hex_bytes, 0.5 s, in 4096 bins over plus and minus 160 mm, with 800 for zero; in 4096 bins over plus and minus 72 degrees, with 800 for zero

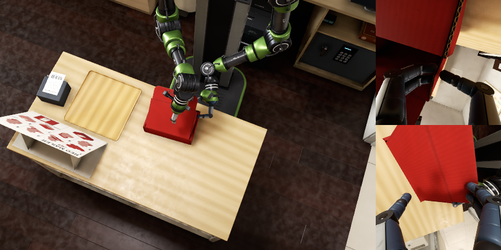R -6 1564 609, 5 98 17, 52 -17 84, 109, tips 0 -64 145, 12 63 146, -12 63 147. L 59 1669 613, -56 18 -81, 82 18 -54, 6, tips 0 11 129, 12 -10 130, -12 -13 131. Base. Camera 2548, 1 95 32, 100 -1 0

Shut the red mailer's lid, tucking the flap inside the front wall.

7FC80180080080080021180080080080080080080080080079193064574DA0E7A7CC980086680E80078D8028007A77FB800800800
